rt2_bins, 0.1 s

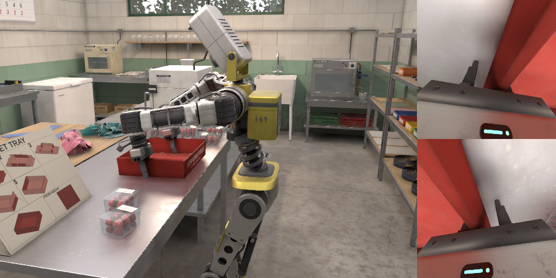R 409 -305 23, -26 -2 -97, 1 -100 2, 36. L 404 59 24, -26 2 -97, 1 -100 -2, 36. Base. Camera -241 1460 586, 25 -93 -26, -96 -26 0

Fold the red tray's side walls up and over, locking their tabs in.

0 128 128 126 128 134 128 175 128 128 127 128 135 128 176 128 128 128
